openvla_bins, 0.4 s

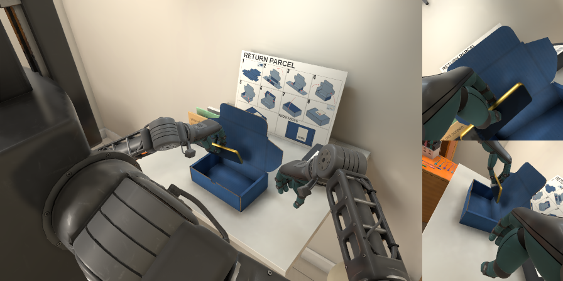R 205 146 779, 5 77 63, -44 -55 71, 41, tips 15 19 124, 21 75 126, 4 75 126, -13 75 122. L 26 20 943, 37 55 75, -64 74 -23, 3, tips 16 -36 124, 21 -56 125, 4 -54 125, -13 -50 122. Base. Camera 1525, -8 -81 -58

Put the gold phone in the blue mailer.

128 128 128 128 128 128 110 128 128 128 128 128 128 128 128 128 128 128 128 151 162 138 151 142 106 0 128 128 128 128 128 128 128 128 128 128 128 128 128 128 128
